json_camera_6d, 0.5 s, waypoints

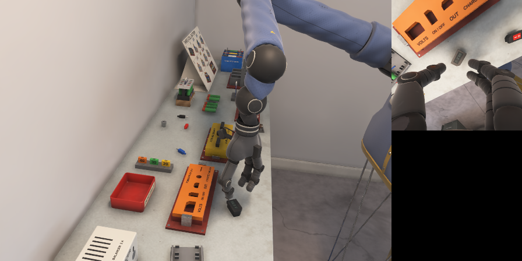R 119 160 937, -6 89 46, 72 -28 63, 48, tips 0 -36 177, 15 35 178, -15 35 178. Base. Camera 670, 4 -88 -47
{"arm": {"position": [0.119, 0.160, 0.937], "rotation": [-0.688, -0.371, 0.624, 0.724, -0.279, 0.631], "gripper": 0.048, "thumb": [0.000, -0.036, 0.177], "index": [0.015, 0.035, 0.178], "middle": [-0.015, 0.035, 0.178]}, "base": [0.000, 0.000, 0.000]}

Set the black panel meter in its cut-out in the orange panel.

{"arm": {"position": [0.115, 0.183, 0.957], "rotation": [-0.329, -0.456, 0.827, 0.943, -0.123, 0.308], "gripper": 0.048, "thumb": [0.000, -0.036, 0.177], "index": [0.015, 0.035, 0.179], "middle": [-0.015, 0.035, 0.179]}, "base": [0.000, 0.000, 0.000]}
